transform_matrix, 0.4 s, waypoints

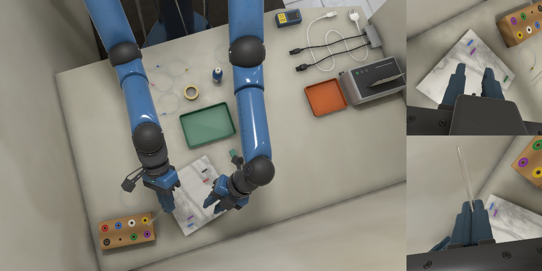R 792 -53 194, 79 8 -61, -35 -75 -56, 4. L 804 70 147, 37 -54 -76, -54 -79 30, 27. Base. Camera 749 57 1042, -17 1 -98, 10 100 -1
right matrix: 0.507 -0.353 0.787 0.792 -0.653 -0.753 0.083 -0.053 0.563 -0.556 -0.612 0.194; gripper: 0.004
left matrix: 0.758 -0.539 0.368 0.804 -0.301 -0.789 -0.536 0.070 0.579 0.295 -0.760 0.147; gripper: 0.027
base: 0.000 0.000 0.000

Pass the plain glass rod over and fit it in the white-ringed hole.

right matrix: 0.376 -0.267 0.887 0.808 -0.492 -0.869 -0.053 -0.099 0.785 -0.416 -0.458 0.184; gripper: 0.000
left matrix: 0.765 -0.497 0.410 0.813 -0.268 -0.825 -0.498 0.068 0.586 0.271 -0.764 0.137
base: 0.000 0.000 -0.001
